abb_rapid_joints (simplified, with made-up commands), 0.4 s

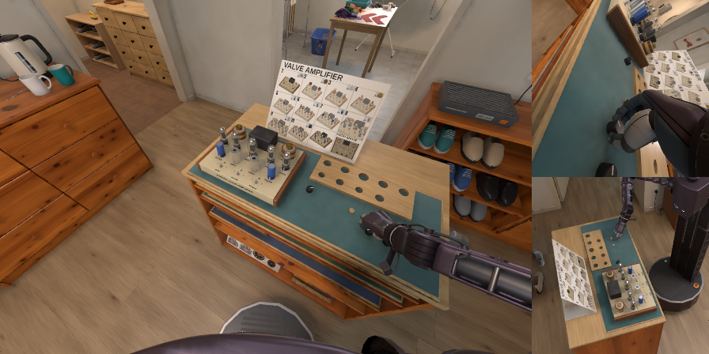R joints 36 79 -78 121 9 -36 42, 397 -292 31, 22 -28 -93, 82 57 2, 18, tips 13 23 104, 20 53 105, 5 55 105, -9 36 47, -18 35 43. Torso joints 756. Base. Head 5 52. Camera 125 3 611, 62 5 -79, 8 -100 0
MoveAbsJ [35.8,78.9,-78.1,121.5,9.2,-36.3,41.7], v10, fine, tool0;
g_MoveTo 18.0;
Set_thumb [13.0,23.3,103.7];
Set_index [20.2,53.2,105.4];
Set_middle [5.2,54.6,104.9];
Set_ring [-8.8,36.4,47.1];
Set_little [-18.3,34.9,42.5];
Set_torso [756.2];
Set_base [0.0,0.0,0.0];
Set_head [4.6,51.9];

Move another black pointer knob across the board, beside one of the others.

MoveAbsJ [34.6,78.2,-78.1,119.9,7.6,-34.8,43.1], v30, fine, tool0;
g_MoveTo 16.6;
Set_thumb [13.0,22.7,103.7];
Set_index [20.1,53.7,105.4];
Set_middle [5.2,55.1,104.9];
Set_ring [-9.1,35.8,46.7];
Set_little [-17.8,34.1,43.0];
Set_base [0.0,-0.1,0.0];
